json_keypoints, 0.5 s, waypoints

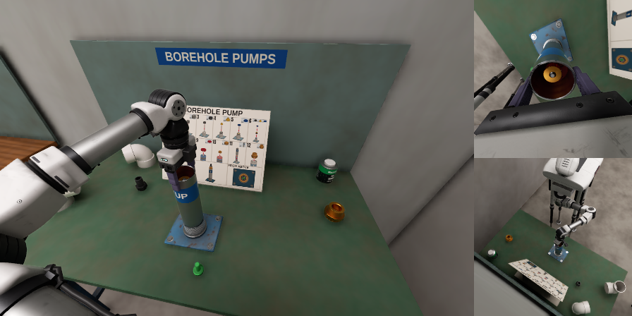R 649 202 277, 0 0 -100, 97 -24 0, 75. Base. Head 5 36. Camera 256 7 647, 81 7 -59, 9 -100 0
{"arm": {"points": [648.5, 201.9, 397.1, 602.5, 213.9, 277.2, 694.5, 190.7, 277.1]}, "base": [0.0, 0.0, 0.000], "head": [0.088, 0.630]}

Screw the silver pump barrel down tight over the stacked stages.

{"arm": {"points": [650.0, 202.1, 397.0, 640.9, 243.8, 277.2, 661.8, 162.4, 276.8]}, "base": [0.1, 0.1, 0.000]}
